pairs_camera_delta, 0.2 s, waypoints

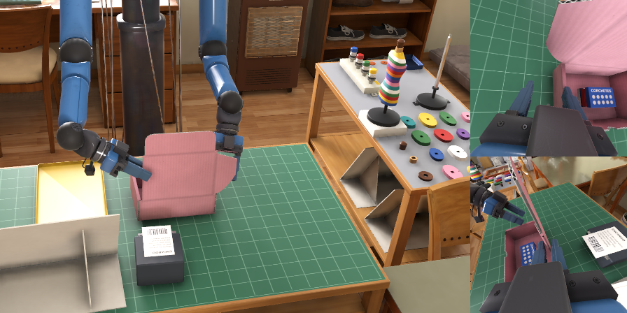R -243 45 1700, 84 44 33, 3 56 -83, 14. L -37 57 1858, -10 99 -13, -97 -13 -21, 59. Base. Camera 1190, 6 -82 -57

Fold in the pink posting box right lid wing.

R: position x=-8 y=+3 z=+6 rotation rx=+0.7 ry=-0.1 rz=+0.3 grip=+40 | L: position x=-4 y=+8 z=+4 rotation rx=+1.0 ry=+0.5 rz=-0.4 grip=+1 | base forward=+0 left=+0 turn_left=+0.0
